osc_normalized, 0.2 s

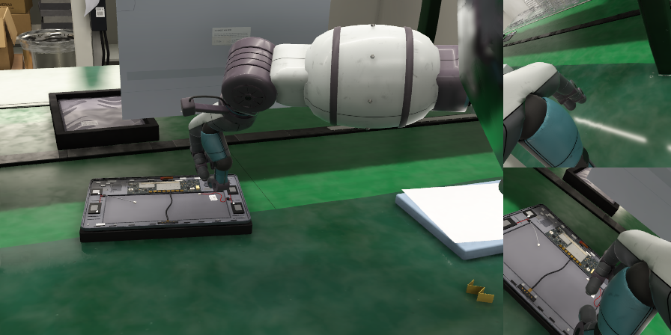R 694 -664 89, -2 1 -100, 76 -65 -2, 8, tips 24 36 133, 27 74 136, 9 54 93. L 782 -119 249, 0 0 -100, -100 0 0, 119, tips 22 14 152, 30 -130 154, 6 -130 154. Camera 272 118 534, 36 -83 -42, -91 -42 5

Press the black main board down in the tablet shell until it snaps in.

[0.241, -0.084, -0.100, 0.008, -0.003, -0.150, 1.00, 0.001, 0.036, 0.002, 0.000, 0.000, 0.000, 0.000, 0.000, 0.000, 0.000, 0.001, 0.000, 0.000, 0.000, 0.000, -1.00, 0.000, 0.000, 0.000, 0.000, 0.000, 0.000, 0.000, 0.000, 0.000]
